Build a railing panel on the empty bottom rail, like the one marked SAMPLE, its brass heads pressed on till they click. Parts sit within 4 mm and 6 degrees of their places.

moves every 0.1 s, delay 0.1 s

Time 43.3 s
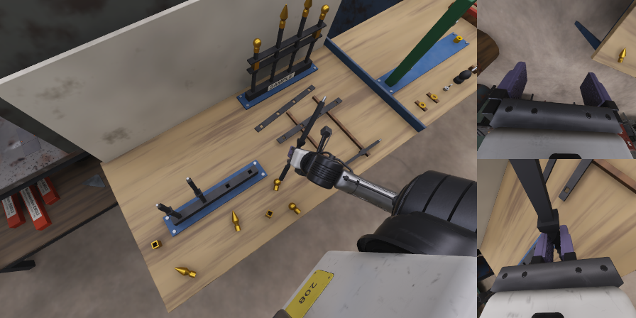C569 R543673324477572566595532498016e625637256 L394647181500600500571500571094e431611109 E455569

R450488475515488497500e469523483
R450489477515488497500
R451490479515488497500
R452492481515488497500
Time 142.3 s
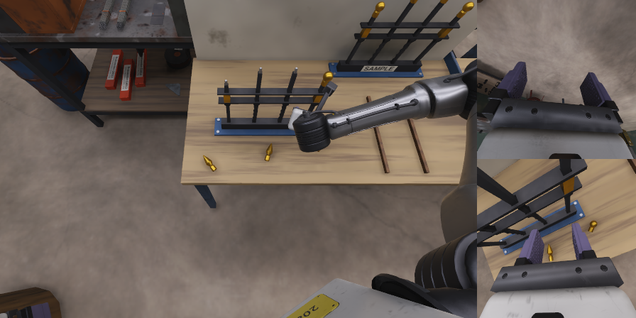C569 R551650342517574565595504470051e617583318 L383647210500600500587500550094e400611131 E470569

R489536477483498506500e493508503
R487533482482499506500
R485531487482499505500
R483528493482499505500
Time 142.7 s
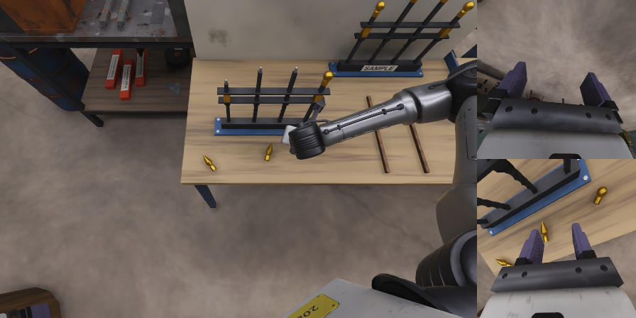C569 R546665333509589545596505471051e614587319 L383646210500600500587500550094e400610131 E470569

R481526498482498505500
R479523504482499504500
R479521507482499503500
R480518509482500503500
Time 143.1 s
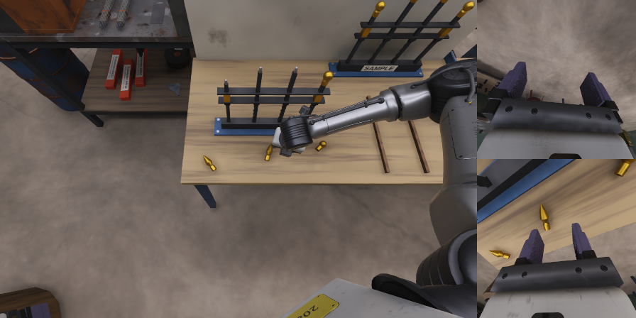C569 R539675333504597524596503472051e608589321 L383646210500600500587500550094e400610131 E470569

R482516509484500503500
R486515508489500502500
R491513506494500501500
R496508503
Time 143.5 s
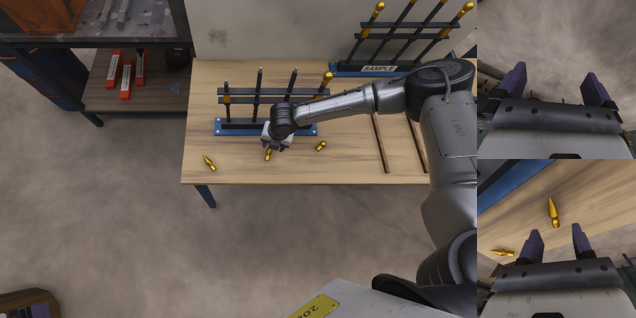C569 R531683337500600501596500472051e599593324 L383646210500600500587500550094e400610131 E470569

hold
hold
hold
R500505500501500502500
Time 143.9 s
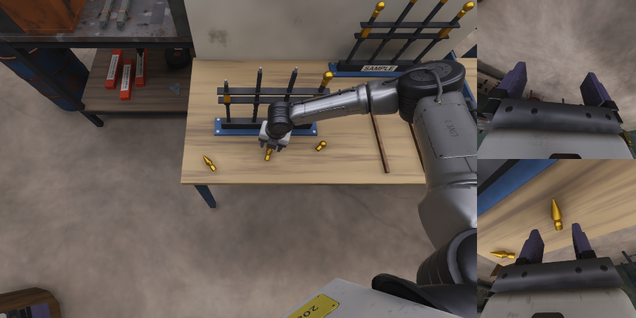C569 R531684337500600500596500472051e598593324 L383646210500600500587500550094e400610131 E470569

R500513500501500505500
R500524500502500507500
R500531501502499508500
R499530500502499506500e496513496
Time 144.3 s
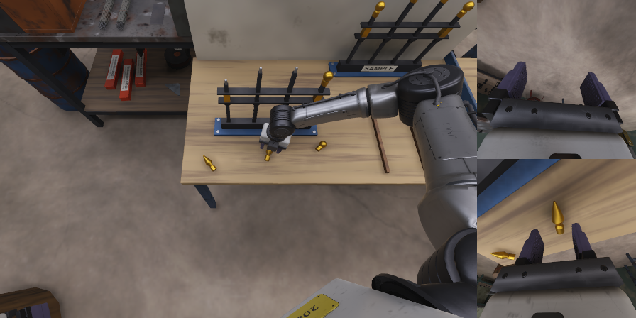C569 R531689337494600502596506472051e599596323 L383646210500600500587500550094e400610131 E470569

R500524500501500503460
R500517500500500501460
R501514500500500500460
R500508500500500500460
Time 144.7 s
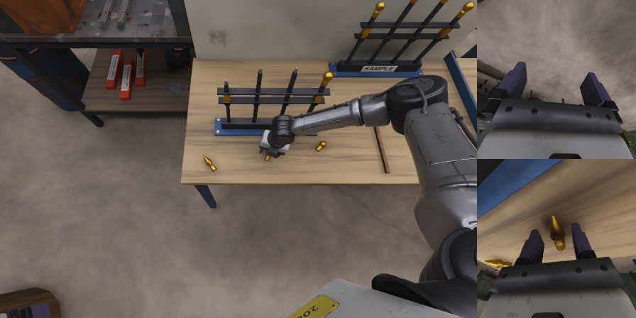C569 R530700337488599503595512473042e597602322 L383647210500600500587500550094e400611131 E470569

R500503500500500500463
hold
hold
hold
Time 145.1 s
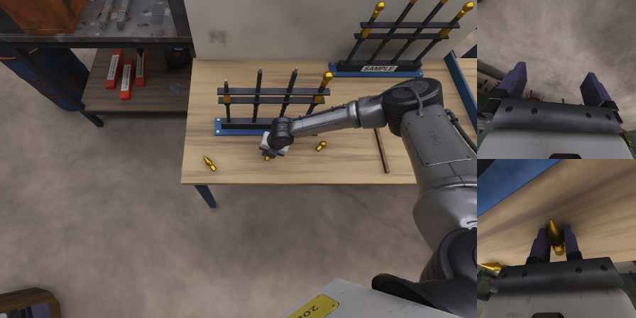C569 R530702337488599503595512473026e596603322 L383647210500600500587500550094e400611131 E470569

R500499500
R500494500
R500488500
R500480501
R500475501
